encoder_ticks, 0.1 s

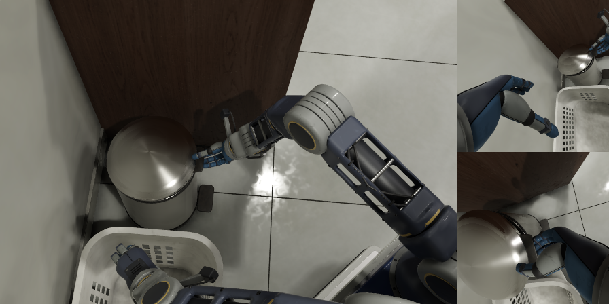R joints -4 74 -2 89 112 23 7, 783 -15 400, 47 79 -40, 1 -45 -89, 39, tips 13 14 105, 18 66 105, 3 65 105, -10 65 102. L joints 21 5 -12 133 66 22 -92, 567 293 751, 0 0 -100, -100 0 0, 81, tips 13 10 103, 18 -89 104, 3 -89 105, -11 -90 102. Torso joints 259. Camera 373 321 1713, 26 -28 -92, -65 -75 5
2001,2890,2028,3066,3320,2308,2132,39,13,14,105,18,66,105,3,65,105,-10,65,102,2291,2110,1906,3561,2804,2304,1000,81,13,10,103,18,-89,104,3,-89,105,-11,-90,102,259

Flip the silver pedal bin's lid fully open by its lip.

2009,2814,2050,3103,3237,2279,2208,38,13,14,105,18,64,106,3,65,105,-10,65,102,2291,2110,1906,3561,2804,2304,999,81,13,10,103,18,-89,104,3,-89,105,-11,-90,102,259
